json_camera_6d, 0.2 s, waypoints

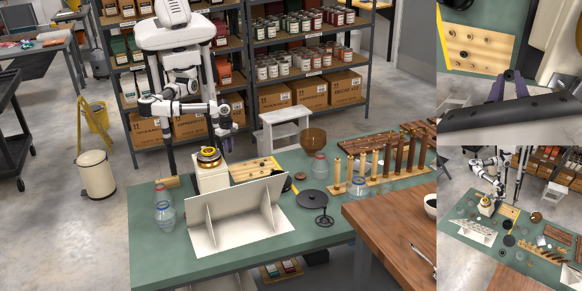R 54 13 1943, 12 86 49, -80 38 -47, 22. Base. Camera 1117, -12 -87 -48
{"arm": {"position": [0.054, 0.013, 1.943], "rotation": [0.586, 0.333, -0.739, -0.801, 0.376, -0.465], "gripper": 0.022}, "base": [0.000, 0.000, 0.000]}

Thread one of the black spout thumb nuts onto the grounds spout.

{"arm": {"position": [0.027, -0.020, 1.912], "rotation": [0.686, 0.289, -0.668, -0.718, 0.412, -0.560], "gripper": 0.000}, "base": [0.000, 0.000, 0.000]}
